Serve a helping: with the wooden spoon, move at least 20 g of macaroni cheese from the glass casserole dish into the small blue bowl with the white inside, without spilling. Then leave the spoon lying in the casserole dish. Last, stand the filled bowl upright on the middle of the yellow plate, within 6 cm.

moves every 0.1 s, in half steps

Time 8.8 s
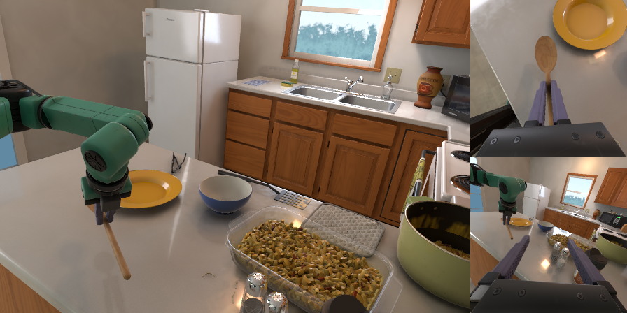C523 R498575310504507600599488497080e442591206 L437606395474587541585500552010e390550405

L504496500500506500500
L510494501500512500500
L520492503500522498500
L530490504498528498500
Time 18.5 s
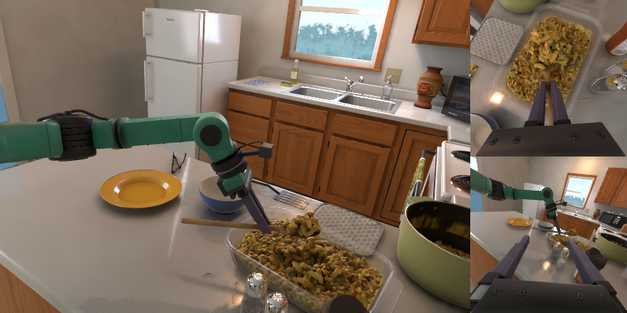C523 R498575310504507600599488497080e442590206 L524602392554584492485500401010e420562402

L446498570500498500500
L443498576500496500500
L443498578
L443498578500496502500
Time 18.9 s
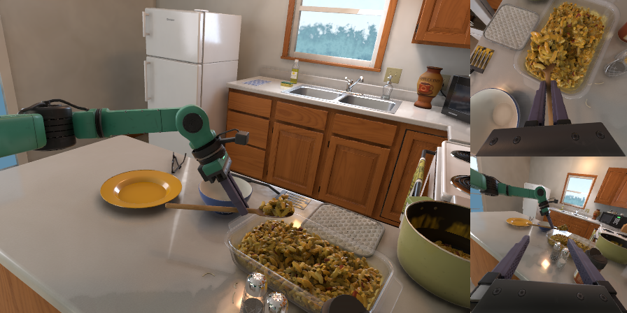C523 R498575310504507600599488497080e442590206 L512602409554584493487500401010e408558405

L441498578
L441498578500496500500
L441498576
L441498576500496500500
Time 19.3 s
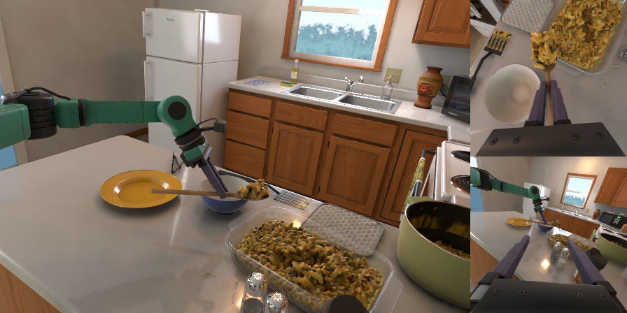C523 R498575310504507600599488497080e442590206 L500602426554584494489500401010e399552406

L443498578502496500500
L443500578502496500500
L443498576502498502500
L450494567506502508500
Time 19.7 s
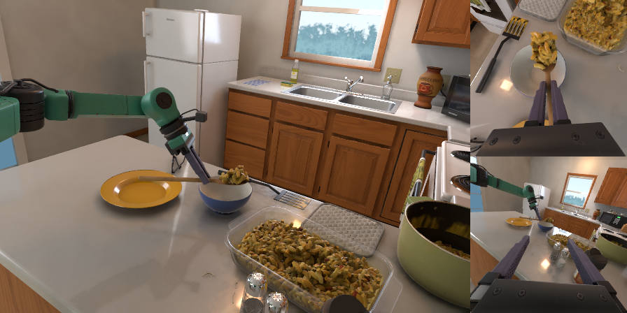C523 R498575310504507600599488497080e442591206 L488602443554584495491500400010e395549406

L461492557513508515500
L478490537519514521500
L493488520522516525500
L501484512524518525500
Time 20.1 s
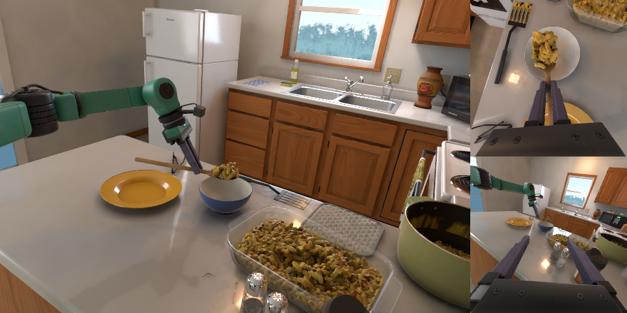C523 R498575311504507600599488497080e442591206 L482601452542591501481510402010e401552406

L505484510524518525500
L502484508522518525500
L504484508522518525500
L506484508524518525500
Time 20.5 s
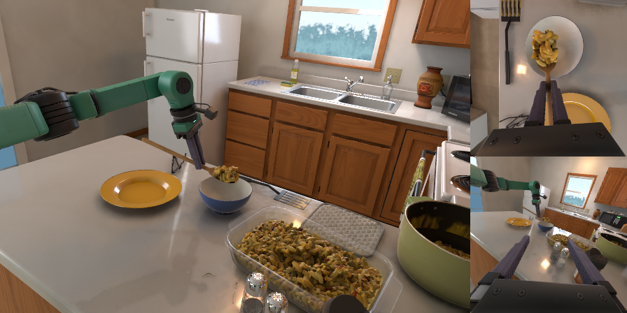C523 R498575310504507600599488497080e442590206 L483598455526596512465520408010e411552405

L506484508524518525500
L506484506522518525500
L508484503522518525500
L508484503521518523500
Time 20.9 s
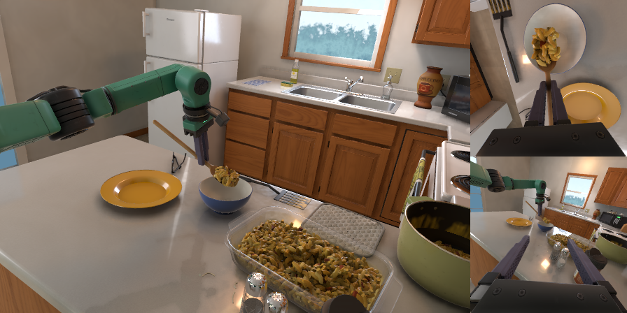C523 R498575310504507600599488497080e442590206 L485595457510596525449526418010e419550404

L508486503523518523500
L508488501522518525500
L512486499522518525500
L512486499521518523500
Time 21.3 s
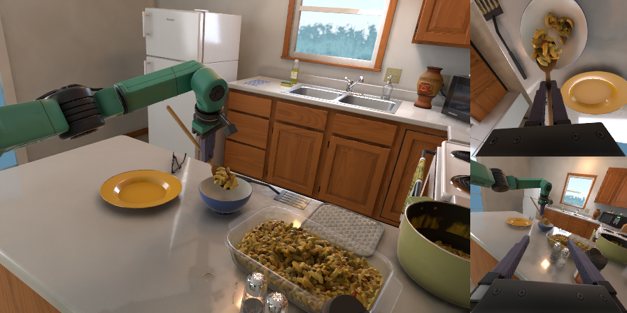C523 R498575310504507600599488497080e442590206 L488593458497592540433528431010e425549402

L512488499521520523500
L512490499522518525500
L512490497522518525500
L512492495521518523500
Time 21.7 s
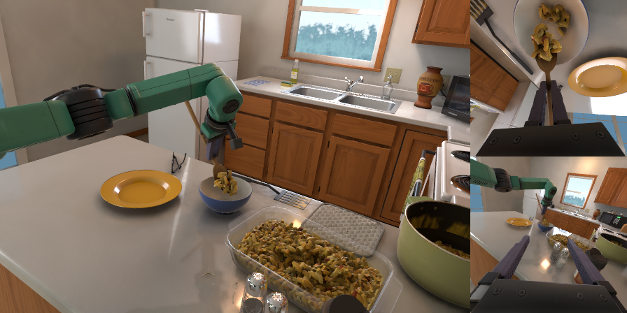C523 R498575310504507600599488497080e442590206 L491591458488583555420525445010e430548399

L514492495521518523500
L514494493522518525500e521496491
L512494493522520525500e517490491
L512496493521518523500e516494493
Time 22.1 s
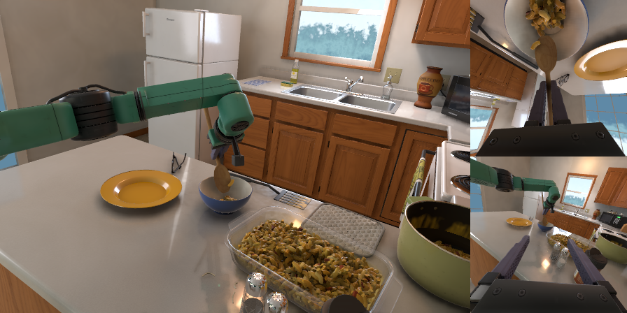C523 R498575310504507600599488497080e442591206 L494590457483570569409517461010e433548398

L511496491519516521500e517496491
L509498491515514519500e517496491
L508498494513512515500e515490491
L504498496511508511500
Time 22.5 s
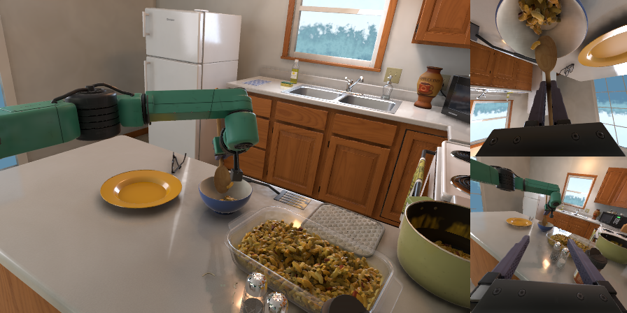C523 R498575310504507600599488497080e442591206 L497590456482559578404508472010e436546396

L502498496506506508500
L500498496504504504500
hold
hold
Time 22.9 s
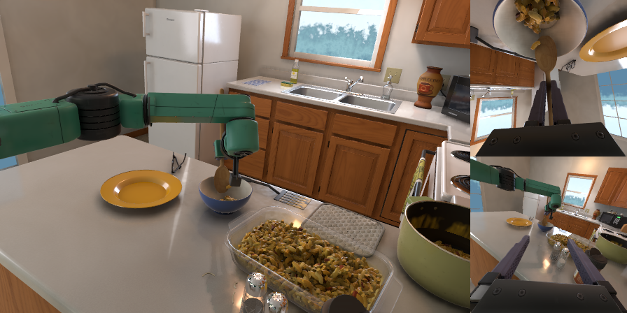C523 R498575310504507600599488497080e442591206 L497590456482554582403505476010e436546396

hold
hold
L498498498
hold
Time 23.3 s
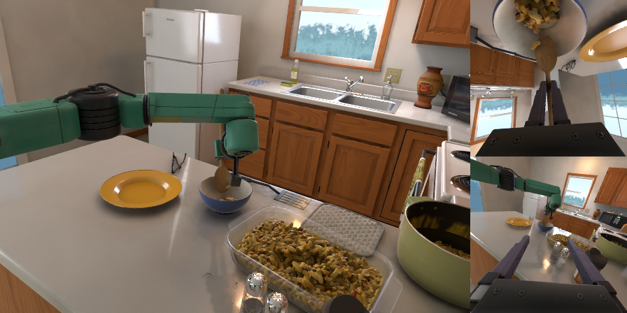C523 R498575310504507600599488497080e442591206 L497590456482554582403505476010e437546396

L494498500496498496500
L492496501493494490500
L488496501489490485500
L484496501485486479500
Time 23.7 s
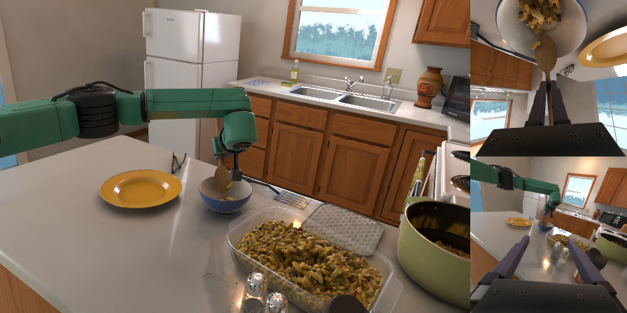C523 R498575310504507600599488497080e442591206 L496590456483561577405511470010e435546397

L482498501480484475500
L480498503480484475500
L480500501480484475500
L482500499480482473500
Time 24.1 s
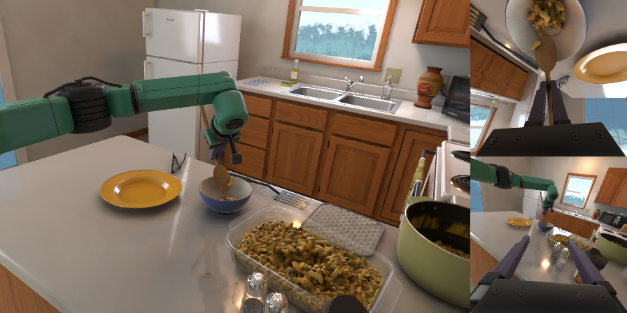C523 R498575310504507600599488497080e442591206 L492590457487575565413523456010e430545399

L482502497480482473500
L482502497480482473500
L482504497480484473500
L482504497480484473500
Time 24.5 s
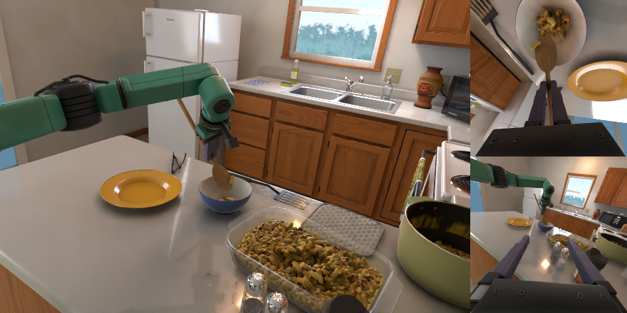C523 R498575310504507600599488497080e442591206 L489591457494584554424531443010e424545402

L484504495480484473500
L484506493478482475500
L484508493478482475500
L485508491480484473500
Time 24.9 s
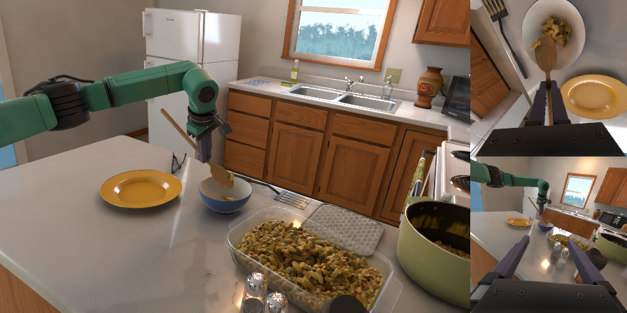C523 R498575310504507600599488497080e442591206 L486593456507592538440534427010e417546405

L487508491480484473500
L487508489480482473500
L487508489480482473500
L489510487480484473500
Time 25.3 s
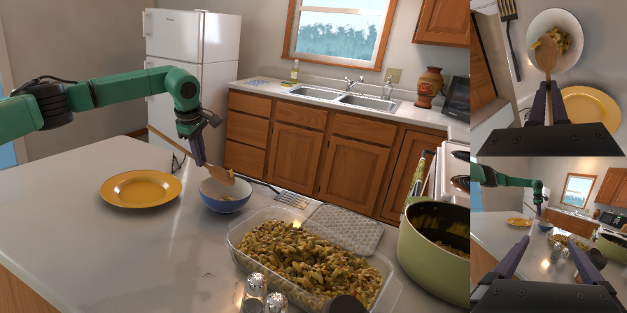C523 R498575310504507600599488497080e442591206 L483596454521594526458533416010e408547406

L491510487478484473500
L491510487478484473500
L493510484480484473500
L495510480480482473500
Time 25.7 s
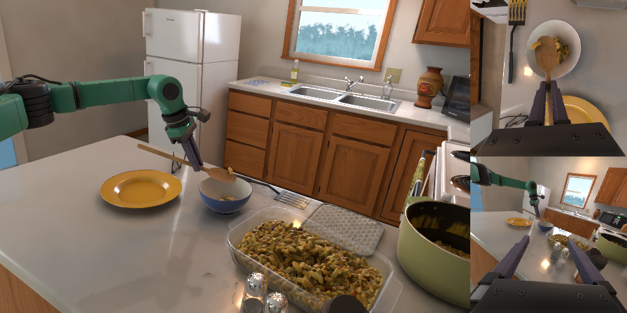C523 R498575310504507600599488497080e442591206 L482598451537591516475526407010e398548406

L502508470478482475500
L513506455481486477500
L534502434487492487500
L551498415492496499500
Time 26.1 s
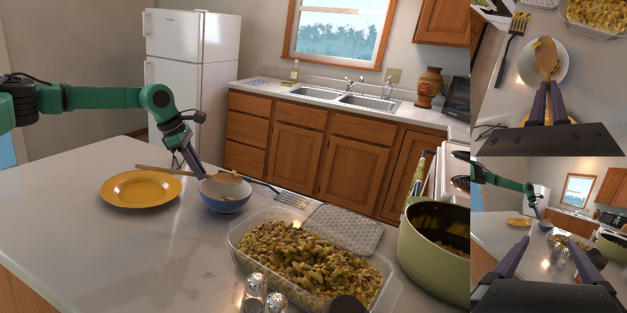C523 R498574311504507600599487497080e442591206 L487600441547588509486517402010e392546406

L560494406496500504500
L560494406498502506500
L558494408496502506500
L558492408496502506500
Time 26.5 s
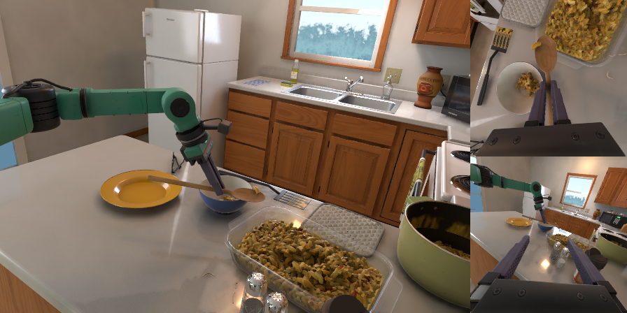C523 R498575310504507600599488497080e442591206 L499599423544590507485514402010e401549406

L558492410498502506500e566508496
L558492408498502506500e572500491
L558492408498502506500e575502485
L558496410498502506500
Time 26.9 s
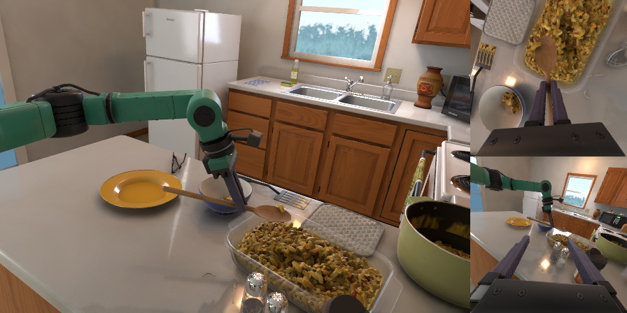C523 R498575310504507600599488497080e442590206 L514598402539592504483512402010e416550405

L557502414496502506500
L555512422494500506500
L548532443491500509500
L540548463487498511500
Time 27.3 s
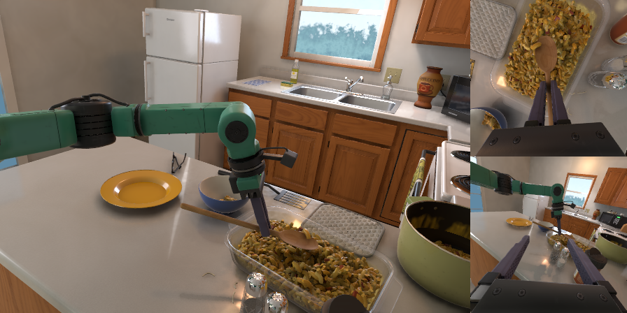C523 R498575310504507600599488497080e442590206 L525603387532595499482505402010e433552398

L533552482488498507500
L530544492494498502500
L528532496496500496500
L526522496498500494500
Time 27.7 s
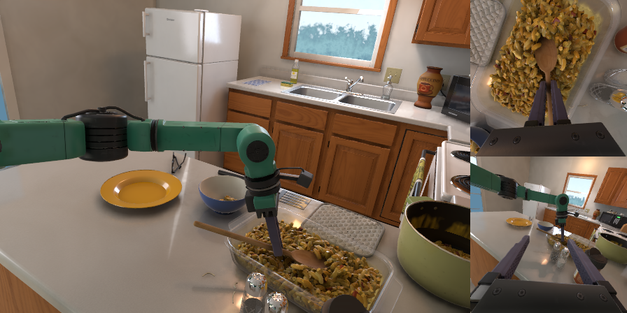C523 R498575310504507600599488497080e442590206 L532612385531595494483499401010e441556392

L524512496500500494500
L520506497502500494500
L512502497500500496500
L506502498
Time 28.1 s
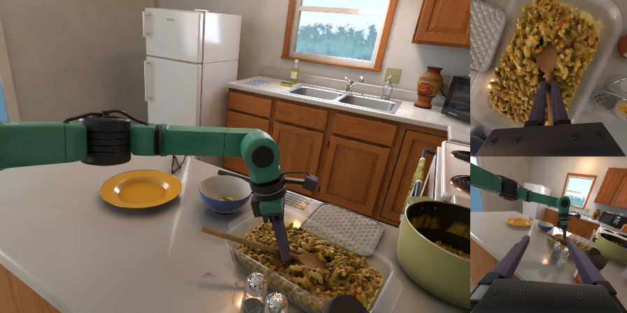C523 R498575310504507600599488497080e442590206 L536613385533594494483500401010e443557389

hold
hold
hold
hold
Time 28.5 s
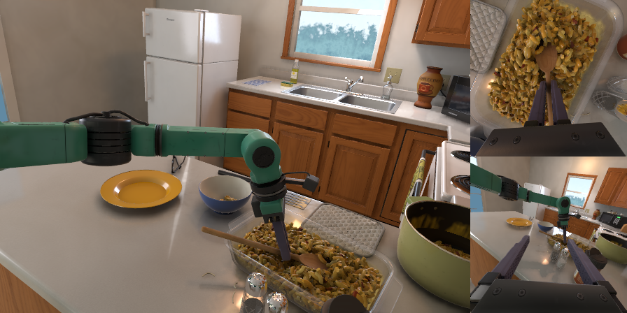C523 R498575310504507600599488497080e442590206 L536613385533594494483500401010e444557389

hold
hold
hold
hold
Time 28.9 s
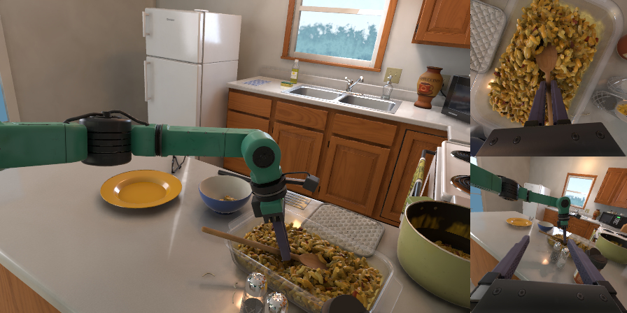C523 R498574310504507600599488497080e442590206 L536613385533594494483500401010e444557389

hold
hold
hold
hold
